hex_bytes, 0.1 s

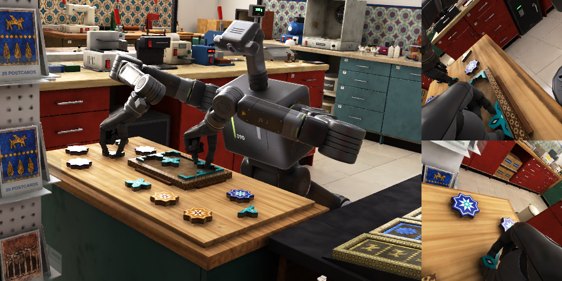R -263 461 1511, 0 100 0, -100 0 -4, 6, tips 15 32 124, 15 61 125, 7 43 72, -10 40 64, -21 39 57. L 4 447 1432, 0 100 0, 68 0 -73, 18, tips 15 -24 124, 15 -69 126, 6 -44 65, -10 -42 59, -22 -40 52. Base. Camera 489, 2 26 97, 100 -7 0

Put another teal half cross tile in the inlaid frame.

800800800800800800FFF8008008008008008008008007F48017FF7F48008008007F88117AD8008057E4D09800800800800800800800805814801812839801802822800800800
